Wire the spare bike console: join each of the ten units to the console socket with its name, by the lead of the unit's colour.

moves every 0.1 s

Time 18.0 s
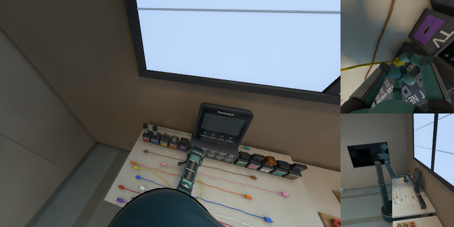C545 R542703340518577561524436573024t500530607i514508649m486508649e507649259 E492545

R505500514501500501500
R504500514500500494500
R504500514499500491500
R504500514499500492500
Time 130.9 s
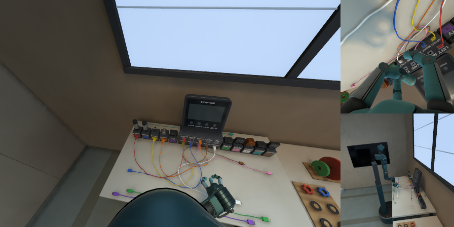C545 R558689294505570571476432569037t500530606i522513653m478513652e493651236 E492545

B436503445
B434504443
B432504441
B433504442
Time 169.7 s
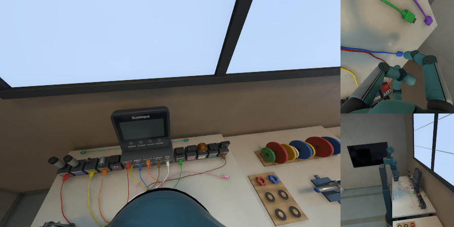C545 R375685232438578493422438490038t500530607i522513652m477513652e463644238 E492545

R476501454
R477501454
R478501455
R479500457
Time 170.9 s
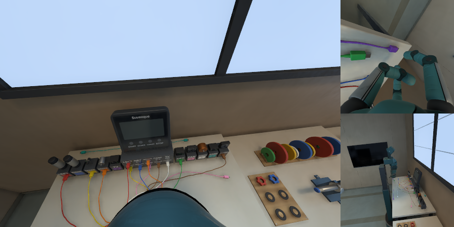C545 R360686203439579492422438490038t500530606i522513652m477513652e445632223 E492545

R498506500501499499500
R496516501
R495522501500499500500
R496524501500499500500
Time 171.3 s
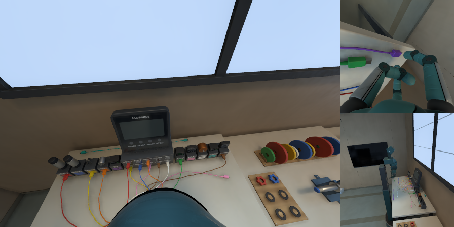C545 R358693203439579492422439489038t500530607i522513652m477513652e443630223 E492545

R498520501
R500515500
R501509500
hold
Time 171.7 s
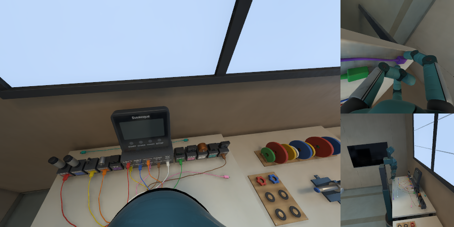C545 R358698203439579492422439488038t500530606i522513652m477513652e442629223 E492545

R500501500
hold
hold
Ri488493500m512493500
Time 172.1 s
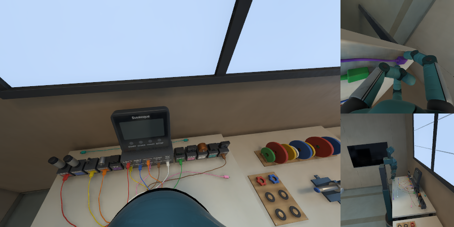C545 R358699203439579492422439488037t500530606i522513652m478513652e441629223 E492545

Ri479488488m521488488
Ri479488488m521488488
Ri479488486m521488486
Ri480488486m520488486
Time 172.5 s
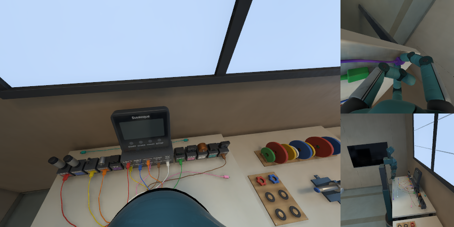C545 R358699203439579492422439488025t500530607i514508650m486508650e441629223 E492545

hold
hold
hold
hold
R501481502500503500500
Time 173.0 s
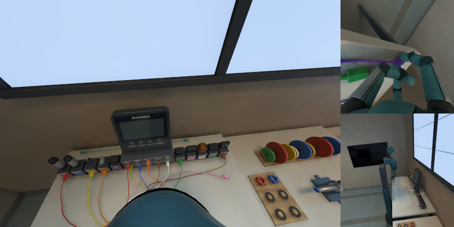C545 R358699203439579492422439488025t500530607i514508650m486508649e441629223 E492545

R504464505500507500500
R513466516500512500500
R521477527501517500500
R526486535501519500500
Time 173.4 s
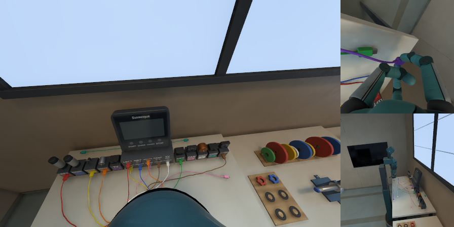C545 R363686210439579502421439501025t500530606i514508650m486508649e448634226 E492545

R527492537501519500500
R527496538501519501500
R526498537500518502500
R526499537500518503500
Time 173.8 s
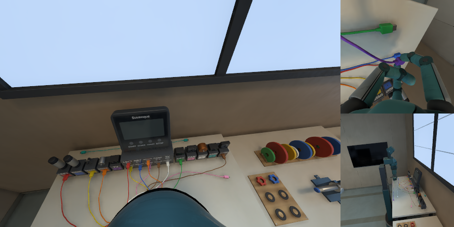C545 R374683226441578519425438523025t500530607i514508650m486508649e459642231 E492545

R526499536500518504500
R526500536500518504500
R526500537500518503500
R526500537500518503500
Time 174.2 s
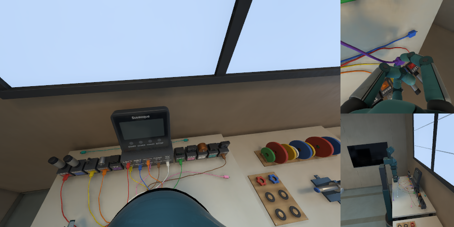C545 R386683242444575534437434542025t500530606i514508650m486508649e470647236 E492545

R526500537500519503500
R526500536500519502500
R526500536500518501500
R526501537500518501500
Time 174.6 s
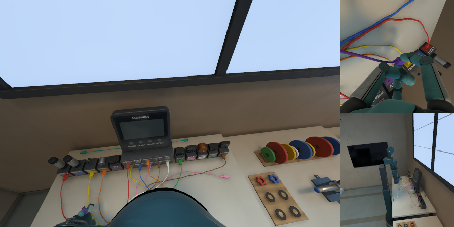C545 R397683259453574548453433557025t500530606i514508650m486508649e479649239 E492545

R526503538500519500500
R525504538500519499500
R523505539500518498500
R521506539500518497500
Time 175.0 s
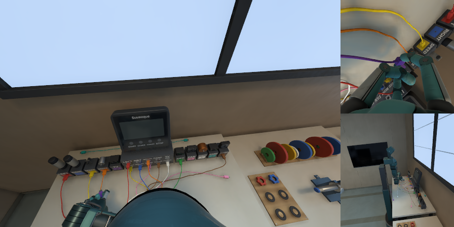C545 R408684276468574559470433568025t500530607i514508650m486508649e483650241 E492545

R519508539500518496500
R514510539500517495500
R508511539499516495500
R502511534499511497500
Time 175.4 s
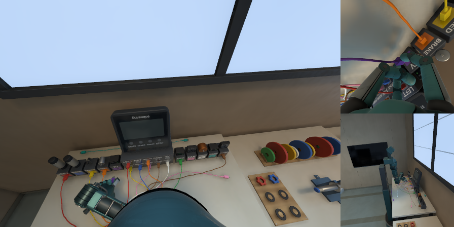C545 R415689293489577563484436575025t500530606i514508650m486508649e478649246 E492545

R498510527500507499500
R498506514
R499501504
hold
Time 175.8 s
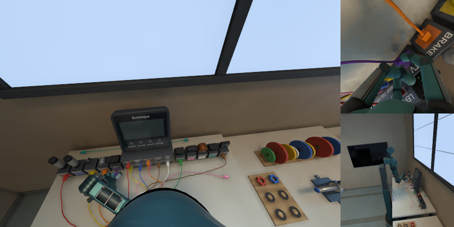C545 R415692300494577564488436576025t500529607i514508650m486508649e475648249 E492545

hold
hold
hold
R500502505500500502500
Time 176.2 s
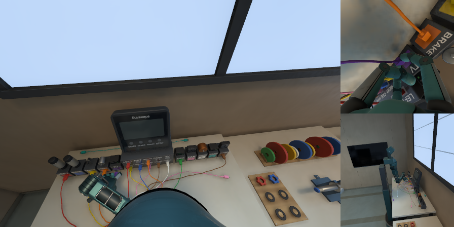C545 R415691300494577564488436576025t500530606i514508650m486508649e475648249 E492545

R499504510501499503500
R499503513
R498501514500500501500
R498500513499500503500
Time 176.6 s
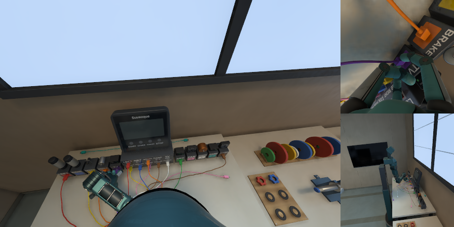C545 R414693305491576564489435576025t500529607i514508649m486508649e475648251 E492545

R498500513500500505500
R497500513501500499500
R497500513502500493500
R497501511500500498500
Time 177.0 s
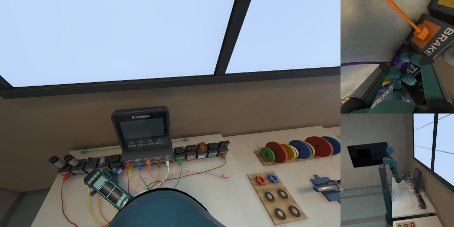C545 R414693308493576564488435575025t500530606i514508649m486508648e473647253 E492545

R498500510500501506500
R498500510501500502500
R497500510501500495500
R498500507501501497500
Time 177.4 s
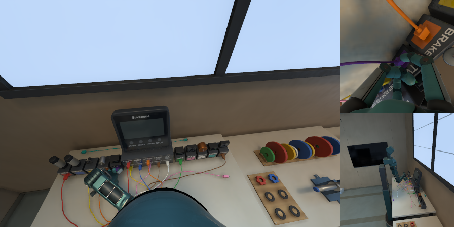C545 R414693308493576564487435575025t500529607i514508649m486508648e473647253 E492545

R499500504500501502500
R499500504500500503500
R499500504500500502500
hold
